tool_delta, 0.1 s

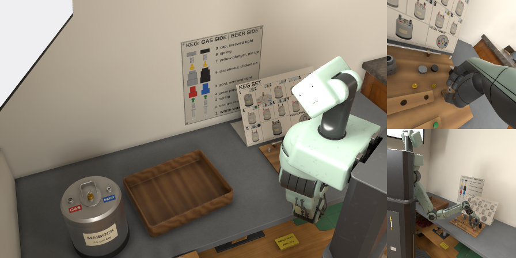R 571 1300 1388, 0 100 0, 33 0 94, 21, tips 19 36 149, 31 76 150, 8 76 150, -13 48 80. Base. Camera 2115, -2 64 77, 100 3 0

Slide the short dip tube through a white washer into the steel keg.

R500500500500500500495t500503500i500497500m500497500r500500500 B500500500
